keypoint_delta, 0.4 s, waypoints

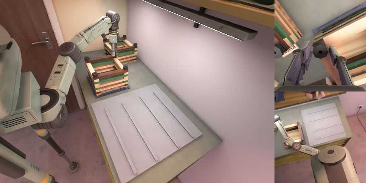R -137 484 929, 0 100 0, 2 0 -100, 43. Base. Camera 674, 7 69 72, 100 -10 0

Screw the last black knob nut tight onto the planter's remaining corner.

R501500499452501477547501524 B500500500
